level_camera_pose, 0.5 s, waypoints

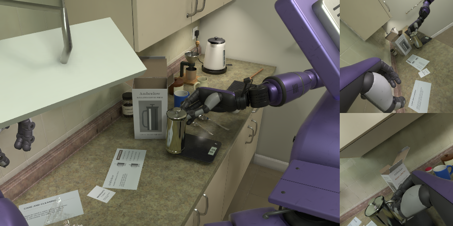R 66 705 1198, -78 35 -52, -57 -5 82, 0, tips 25 70 217, 36 92 220, 7 99 218, -22 94 212, -48 95 191. L -458 573 757, -1 100 6, -30 5 -95, 50, tips 26 -44 218, 41 -120 220, 11 -121 219, -17 -70 116, -37 -68 104. Camera 875, 0 50 86, 100 -1 0
R516676549422535448443495582000t500500500i500500500m500500500r500500500l500500500 L386643439499600506470505405050t500500500i500500500m500500500r500500500l500500500

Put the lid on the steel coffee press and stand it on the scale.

R529677562423534447442496581000t506525491i499482493m500494497r500498500 Ll500499499
